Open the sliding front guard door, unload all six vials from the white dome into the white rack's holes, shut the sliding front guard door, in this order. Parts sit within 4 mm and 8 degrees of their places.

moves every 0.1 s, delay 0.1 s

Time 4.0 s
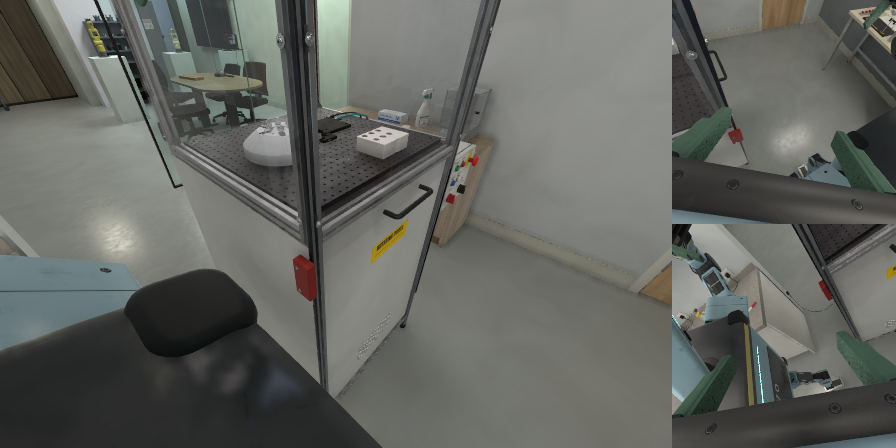C537 R554503265426556538564541565110e620538212 L467496304576564514518501402110e379523302 E542537

hold
B501499502
B503496507
B506493515
B509489522
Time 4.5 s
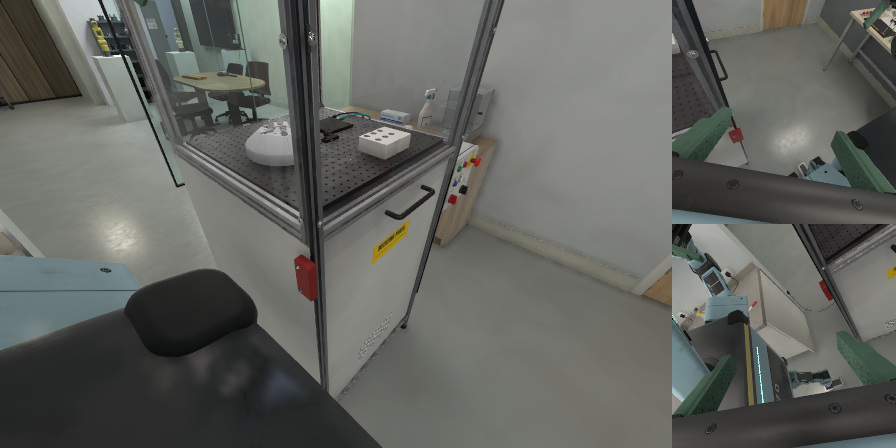C537 R554503265427556538565540565110e619538211 L467496304576564514518501402110e379523302 E542537

B512485529
B515482536
B518479543
B520476548
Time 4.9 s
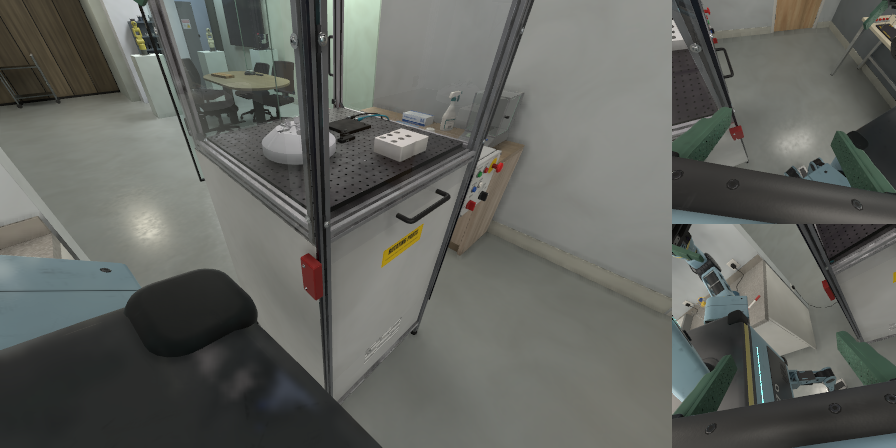C537 R554503265427556538565541565110e618538210 L467496304576564514518501402110e379523304 E542537

B523474553
B526472559
B527470564
B529468567
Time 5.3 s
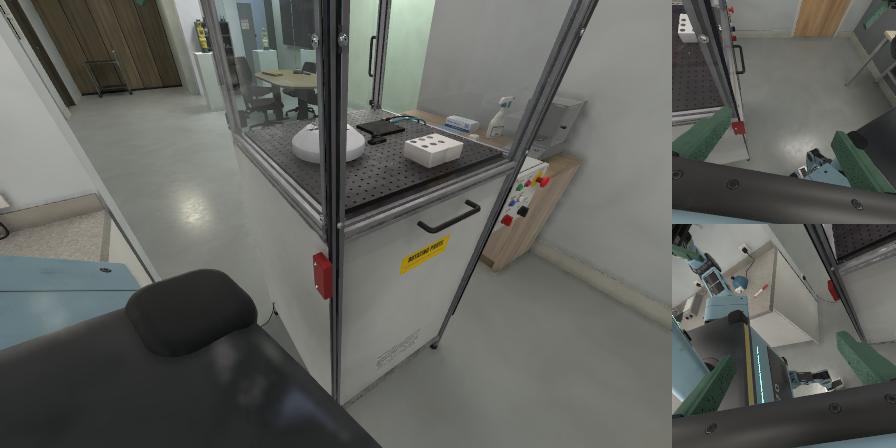C537 R554503265427556538564541565110e617538209 L467496304576564514518501402110e379523305 E542537

B530466570
B531465572
B532465574
B533464576
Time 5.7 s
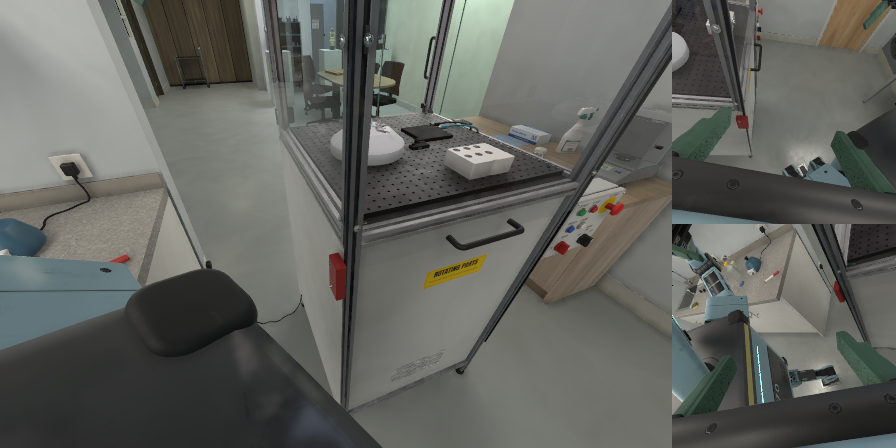C537 R554503265426556538564541565110e617538209 L467496304576564514518501402110e379523305 E542537

B533464577
B533464576
B533464575
B531465572
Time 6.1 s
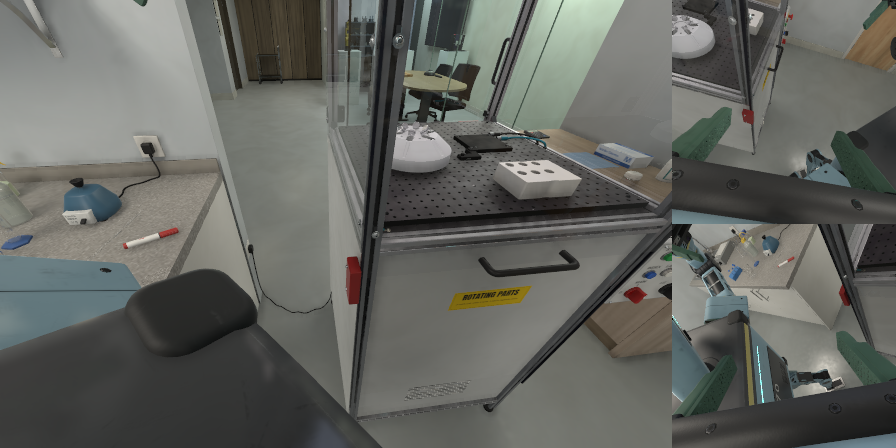C537 R553503265426556538564541565110e617538209 L467496304576564514518501402110e378523305 E542537

B530466570
B529468567
B527470563
B525472559
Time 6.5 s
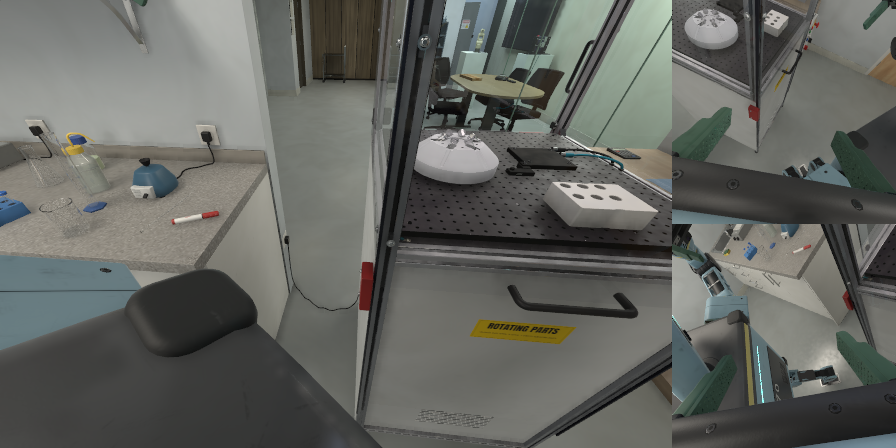C537 R553503265426556538564541565110e617538209 L467496304576564514518501402110e378523305 E542537

B523474554
B521476549
B518479542
B515483536
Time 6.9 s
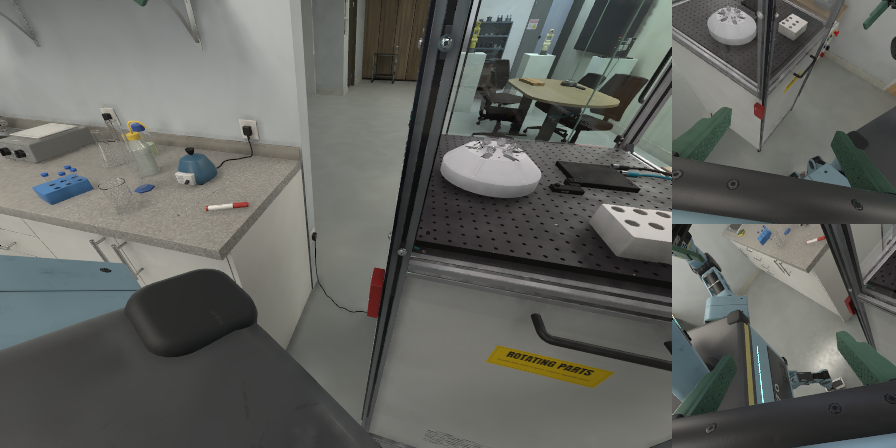C537 R553503265426556538564541565110e618538210 L467496304576564514518501402110e378523304 E542537

B512486529
B509489522
B505492515
B502496507
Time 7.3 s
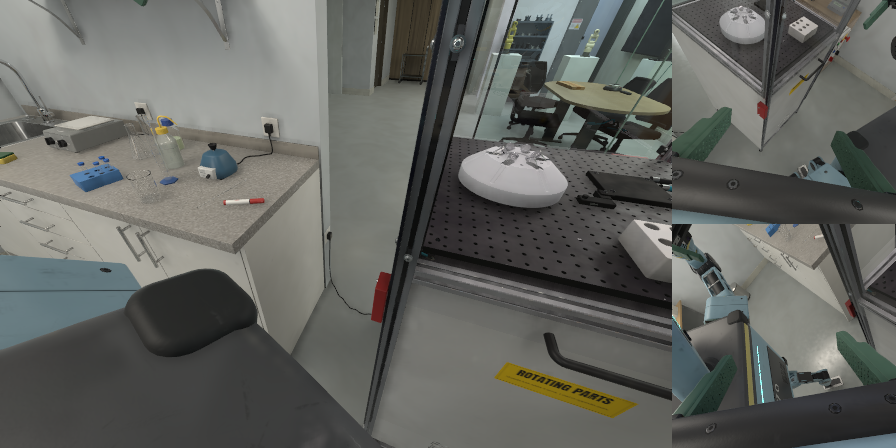C537 R553503265426556538564541565110e619538212 L467496304576564514518501402110e378523302 E542537

hold
hold
hold
hold
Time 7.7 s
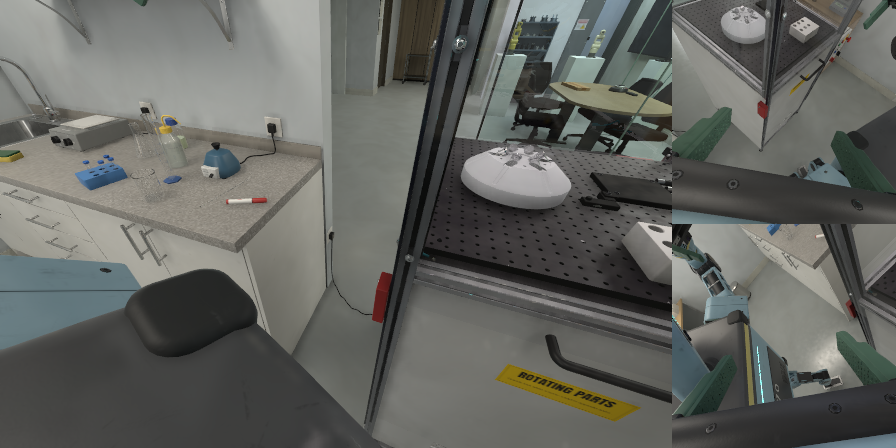C537 R553503265426556538564541565110e620538212 L467496304576564514518501402110e379523302 E542537

hold
hold
hold
hold
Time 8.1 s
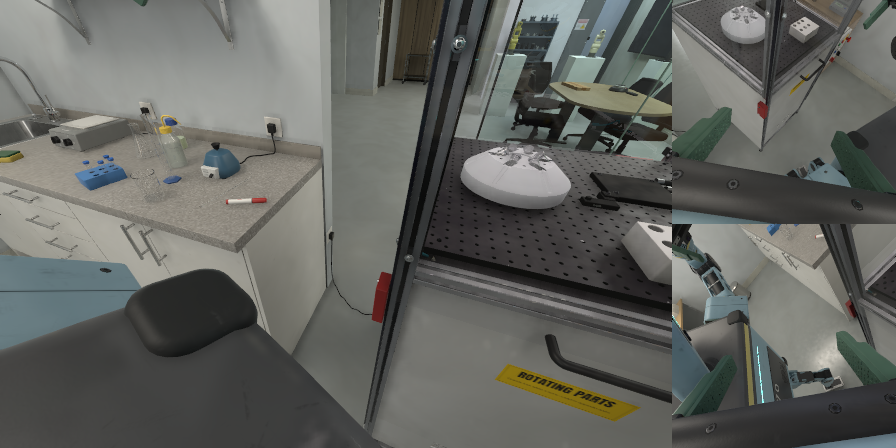C537 R553503265426556538564541565110e619538212 L467496304576564514518501402110e379523302 E542537

E492501
E470502
E440504
E407506
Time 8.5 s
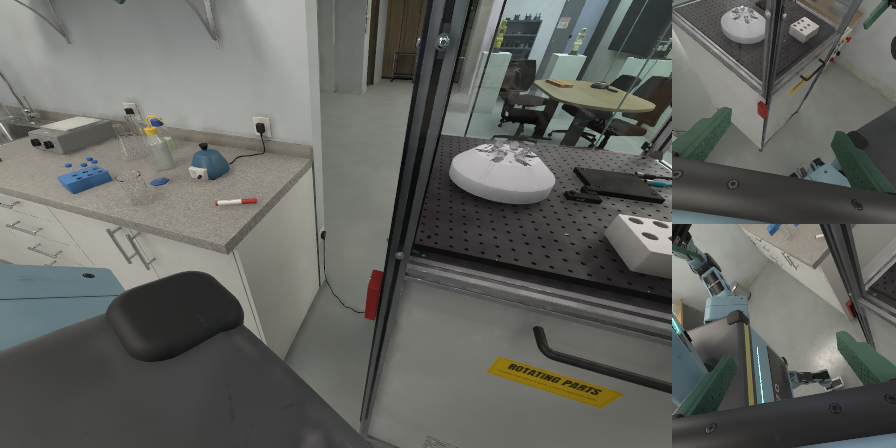C537 R551503269424556533560541569110e620538220 L462496301575564519524501403110e374522294 E538538

E379509
E360510
E352511
E356510
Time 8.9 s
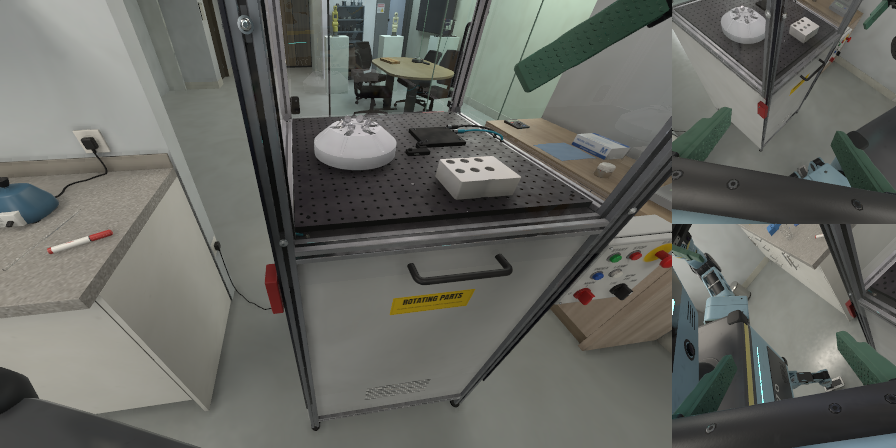C540 R524502288418556491518541590110e609537280 L431495273555564553569501428110e358522223 E508540

E370509
E395507
E428505
hold
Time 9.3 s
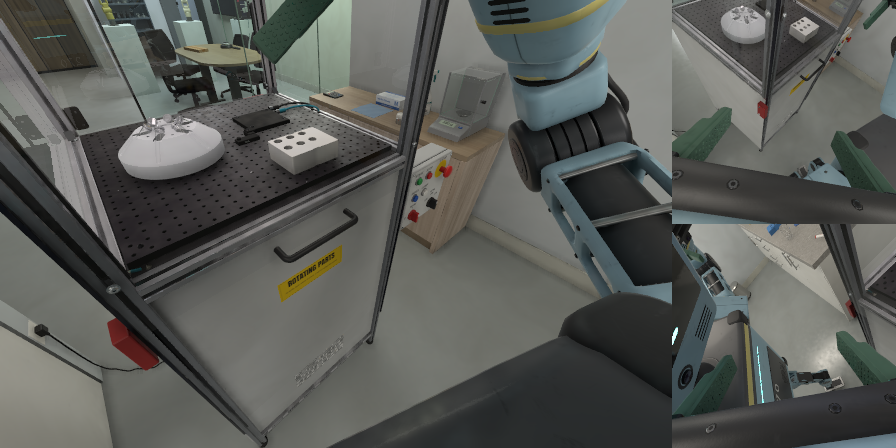C542 R489501292434556450469541586110e566536329 L418495231520564574597501474110e382521150 E477542

hold
hold
hold
hold
hold
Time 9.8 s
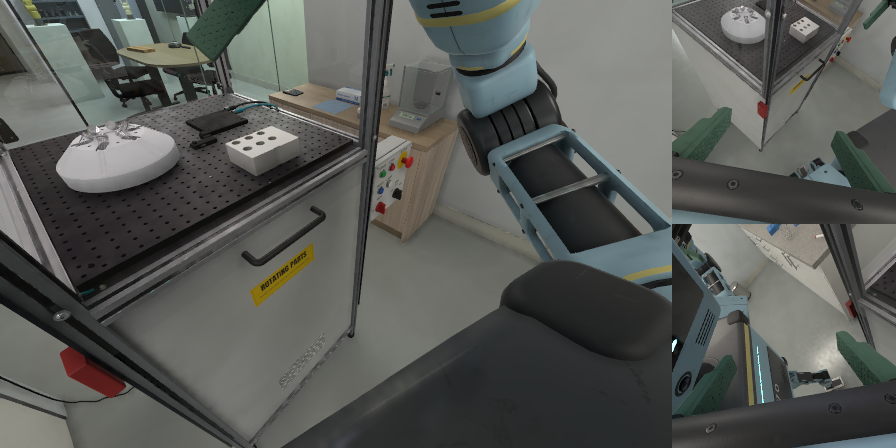C542 R484501291439556444461541583110e556536335 L418494223513564576599501483110e389521139 E471542

hold
R503503504498503499496
R506507509495506498486
R510512515492510497500
R513516521489513495486
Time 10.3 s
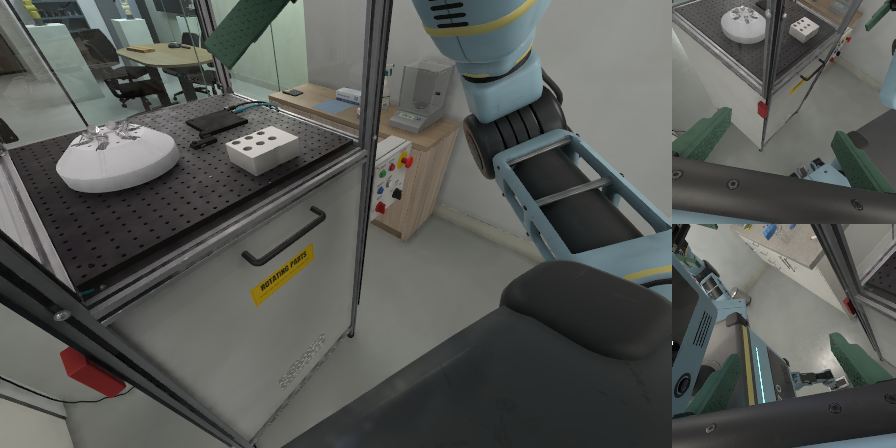C542 R485503294437555445467546583096e559538335 L418495223513564576599501483110e390521139 E471542

R516520526486517494500
R517523530484520493489
R516523530483522493500
R515523530483523492490
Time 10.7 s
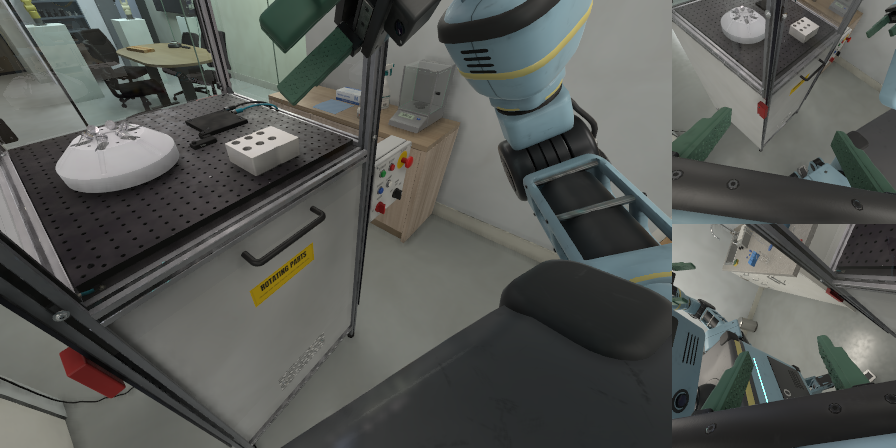C542 R492512305427549452494565576072e575546334 L418494223513564576599501483110e389521139 E471542

R512522529483522492500
R510522529483522492492
R507522528483522493500
R506521526483523493493
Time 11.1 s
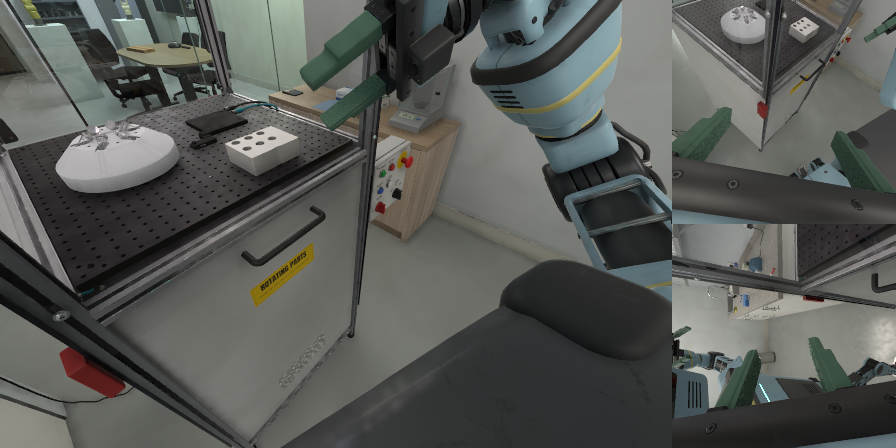C542 R497522318419547466525581553053e592552329 L418494223513564576599501483110e389521139 E471542

R504520525482523492500
R502519524482522492495
R499519523482523492500
R498518522483523492500
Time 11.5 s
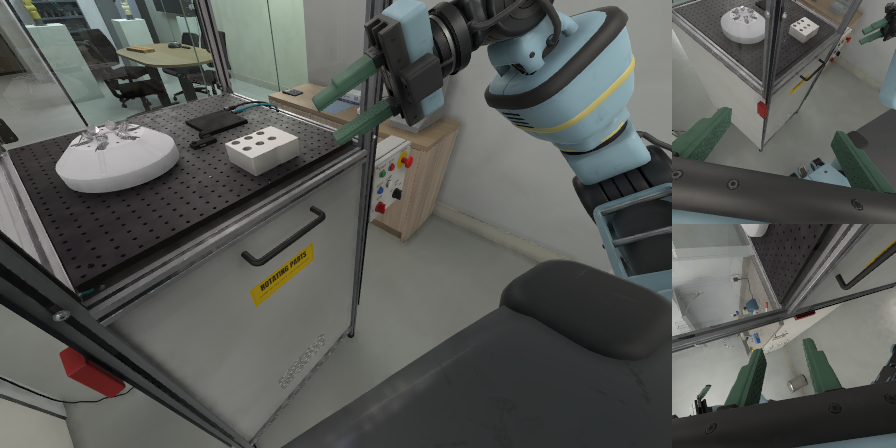C542 R498531329415549481547587517041e601553324 L418494223513564576599501483110e389521139 E471542

R496517521483523492500
R494516519483522492497
R492515517484521493500
R491513514486519494500
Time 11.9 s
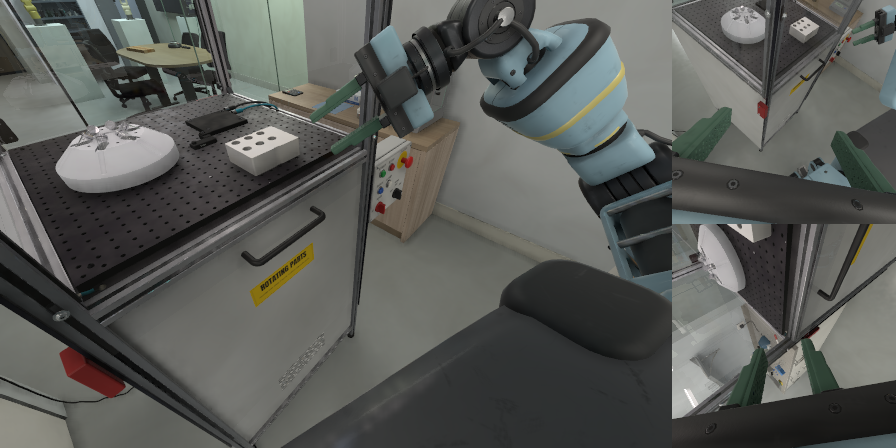C542 R496538338417556495555580477038e603552323 L418494223513564576599501483110e389521139 E471542

R493509510489515495500
R495506507492510496500
R498503503496505498500
hold
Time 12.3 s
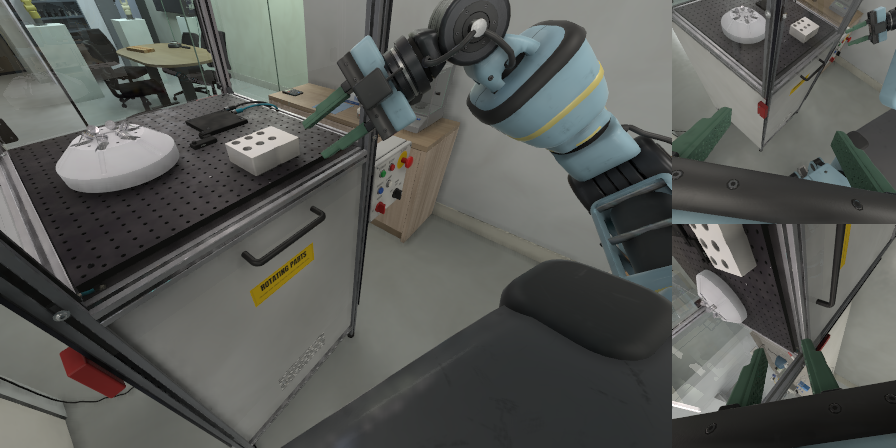C542 R493542342421561502554571454038e600550325 L418494223513564576599501483110e390521139 E471542

R500500500500501500500
hold
hold
hold
R500505501e500505501 L499504502
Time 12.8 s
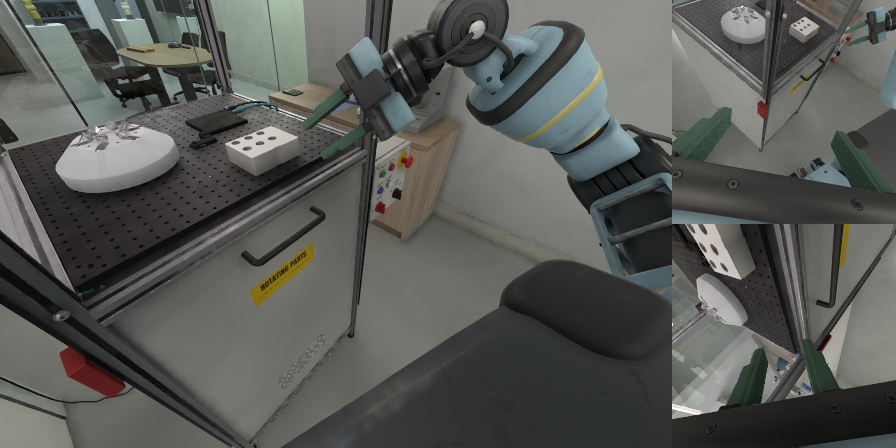C542 R493542342421561503553571453038e600550325 L418494223513564576599501483110e390521139 E471542

R499512501499499500500e497514504 L498510503499500500500e498509504
R499518501e495523507 L498516503499500499500e497515506
R499521501499500499500e495528508 L499520502e496521507
R500524500e497529506 L500524500e494526508
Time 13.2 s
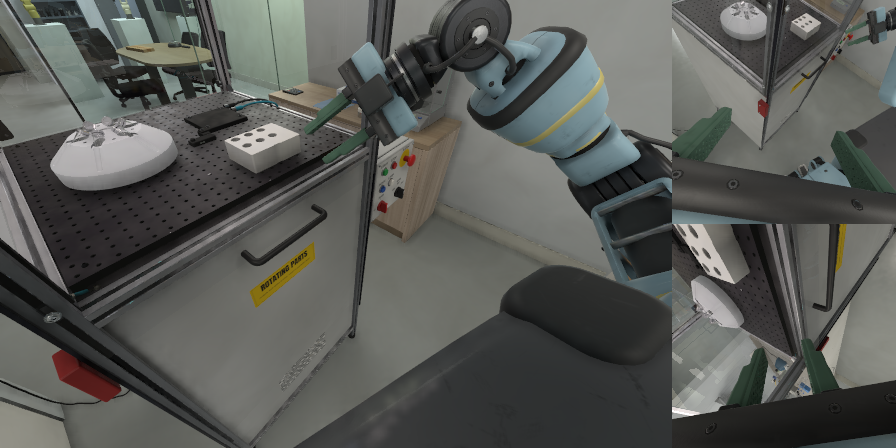C542 R494543340421562502554570453038e600552324 L418495222513565575599500483110e390521138 E471542

R500523500e499527505 L501523499500500500500e494525508
R500520500e499525505 L501521499e496523507
R500519500e498525505 L500520499e498522505
R500518499e498525504 L500519499e498521504
